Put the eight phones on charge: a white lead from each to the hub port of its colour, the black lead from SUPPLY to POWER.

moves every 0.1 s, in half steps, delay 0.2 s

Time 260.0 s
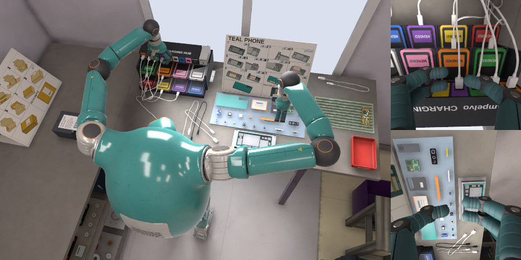C562 R566793414500600500480500402018t500482629i512517630m488517631e583731341 L430799501500600505404498528022t500520629i512481631m488481630e378746446

L511494399498570499500
L509500407498574499500
L505510414497576498500
L501520421497576498500
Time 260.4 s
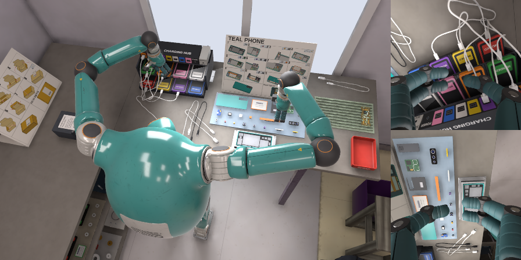C562 R566794414499600500480500402018t500482629i512517630m488517631e583731341 L432796479502600505426498567021t500519629i512481630m488481630e365745443

L494532431498574499500
L491540437498574499500
L489548440498574499500
L490550443498574499500
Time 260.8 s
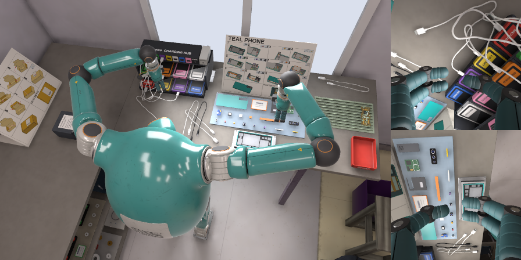C562 R566794414499600500480500402018t500482629i512517630m488517631e583731341 L431802462505600502474499597021t500519629i512481630m488481630e358748441

L488552442500574500500
L487554441500574500500
L488558439498574499500
L487562436500572500500
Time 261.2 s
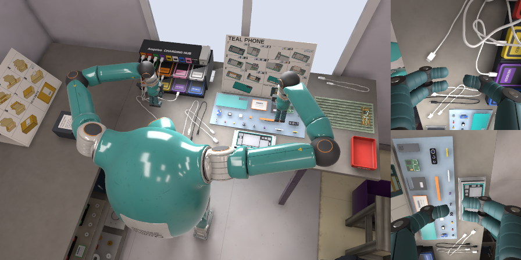C562 R566794414499600500480500402018t500482629i512517630m488517631e583731341 L429813449505600499530499595021t500519629i512481630m488481630e353753438

L490562443500560500500
L492558455500546500500
L497548475500532500500
L499536490500520500500
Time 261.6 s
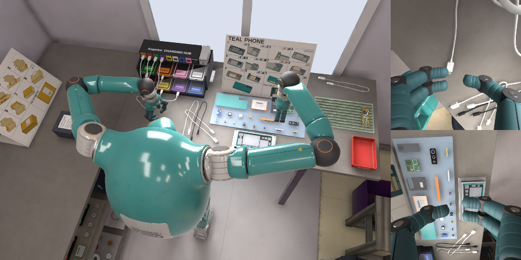C562 R566793414500600500480500402018t500482629i512517630m488517631e583731341 L426826437504600497572499570021t500519629i512481630m488481630e350760436

L499518497
hold
hold
L499516502e502502501
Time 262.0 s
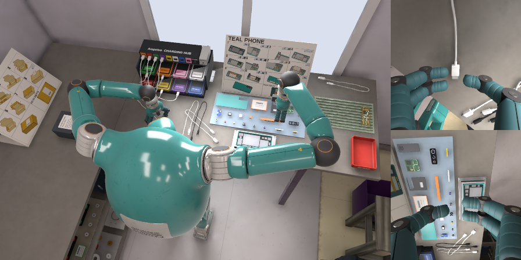C562 R566793414500600500480500402018t500482629i512517630m488517631e583731341 L426833434503600497580499560021t500519629i512481630m488481630e350764435

L496534502t500498499i500502499m500502499
L496536502499498502500t500501500i500500501m500500501
L499530502t500498499i500501500m500501500
L500518500t500500501
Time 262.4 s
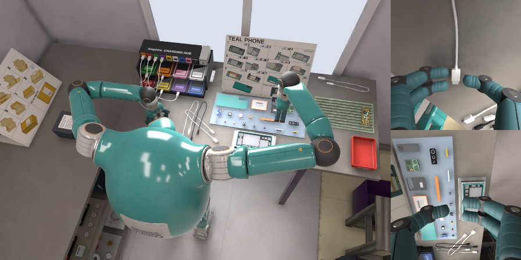C562 R566794414500600500480500402018t500482629i512517630m488517631e583731341 L425838435503600497580500560020t500519629i512482630m488482630e350765435

L500506500
L504500505
L509500508
L513500510
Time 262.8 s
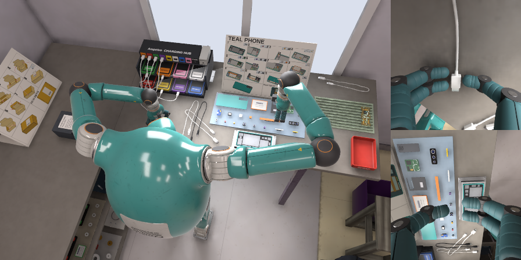C562 R566793414500600500480500402018t500482629i512517630m488517631e583731341 L425841435502600496580500561019t500519630i512482630m488482630e351768434

L514500511
L512500507
L507502504
L502506501
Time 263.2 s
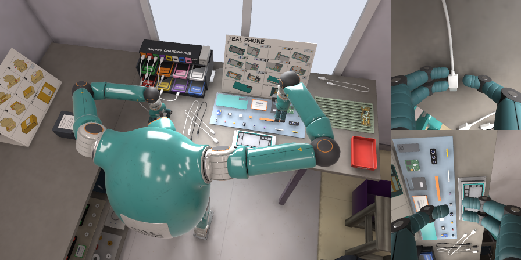C562 R566794414500600500480500402018t500482629i512517630m488517631e583731341 L428841437502600496580500560019t500519630i512482630m488482630e353768436

L497510498
hold
hold
Lt500501500
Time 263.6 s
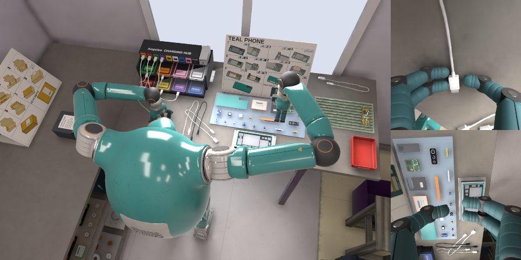C562 R566793414500600500480500402018t500482629i512517630m488517631e583731341 L428842437502600497580500561019t500518630i512482630m488482630e354769436

hold
L498502499500498500500i500500501
L497500498500486500500
L495500497500476500500i500499501
L497500498500482500500
L498502499499492502500
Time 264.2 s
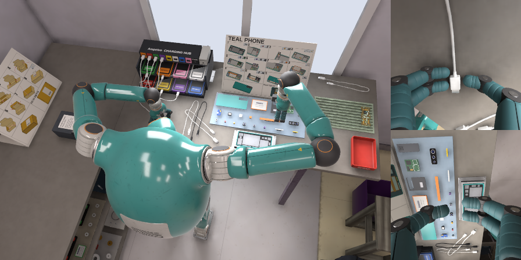C562 R566794414499600500480500402018t500482629i512517630m488517631e583731341 L428842437503600497575500566019t500519629i512483630m488482630e353769435

Li500498501
L500502500500500500500
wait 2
L500504500t500495500i500504501m500505500
hold
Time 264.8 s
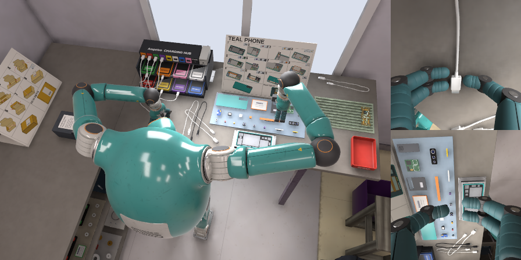C562 R566794414500600500480500402018t500482629i512517630m488517631e583731341 L427842437503600497571500570020t500519629i512483630m488482630e353770435

Li500505500
L500504500t500497500i500505500m500505500
Lt500502500m500499500
Li500504501m500499500
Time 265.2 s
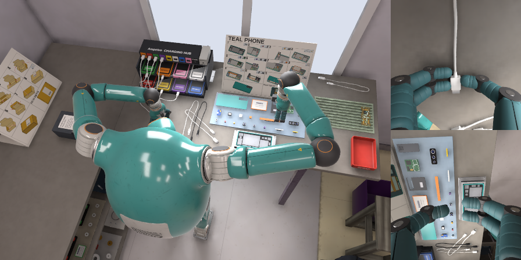C562 R566794414500600500480500402018t500482629i512517630m488517631e583731341 L427842437502600497571500570012t500515629i512487630m488486631e353770435

Li500504501
L500504500i500504501
Lt500500501i500499501
L502502501t500495498i500502499m500504498
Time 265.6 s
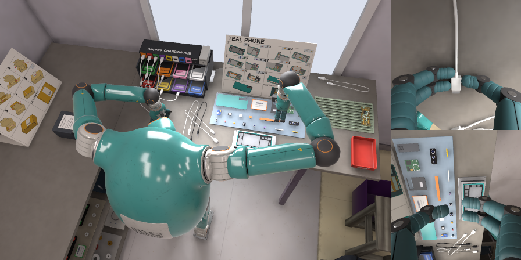C562 R566794414500600500480500402018t500482629i512517630m488517631e582731341 L427842437502600497571500570011t500517629i512491630m488485631e353770435

L502492501t500490495i500505497m500508496
L500482500t500487493i500509495m500511495
L499476502
L500478500t500488494i500509495
